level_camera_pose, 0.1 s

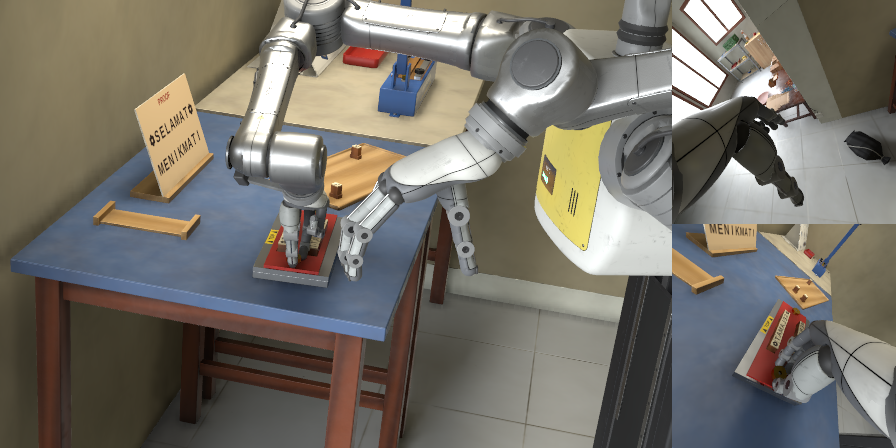R 2 772 1648, 0 100 0, 21 0 98, 15, tips 16 35 134, 25 68 135, 7 65 135, -11 47 60. L 119 482 1037, 0 100 0, 99 0 16, 104, tips 9 10 133, 25 -112 135, 6 -113 135, -11 -113 131. Base. Camera 815, 3 40 92, 100 -9 0
R500693662500600500521500598015t500500500i500500500m500500500r500500500 L530621509500600500599500516104t500500500i500500500m500500500r500500500 B500500500

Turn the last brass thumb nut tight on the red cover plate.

R500693662500600500564500577001t500514496i499492498m500495498
